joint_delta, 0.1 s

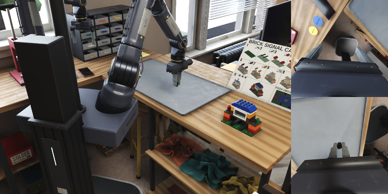R joints -16 30 -50 113 9 37 89, 379 -362 96, 0 1 -100, -83 55 0, 14. L joints -20 17 -9 98 -18 71 19, 433 186 268, 0 0 -100, 0 -100 0, 110. Torso joints 528. Base. Camera -863 -585 700, 84 27 -48, 29 -96 -3

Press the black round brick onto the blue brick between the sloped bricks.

R556457481488476524437486 B500500500
